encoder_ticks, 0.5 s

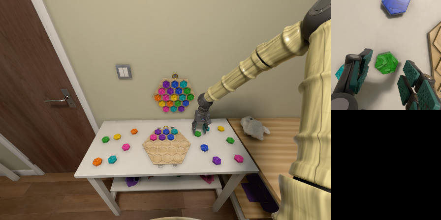R joints 139 30 5 112 -50 -35 40, 672 -377 55, 1 -1 -100, 22 97 -1, 57. Torso joints 597. Base. Head -13 36. Camera 135 -21 661, 79 -18 -59, -22 -97 0
3635,2392,2103,3319,1483,1646,2498,57,597,0,0,2048,1900,2461

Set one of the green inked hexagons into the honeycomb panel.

3609,2390,2104,3314,1478,1669,2493,57,597,0,0,2048,1900,2461
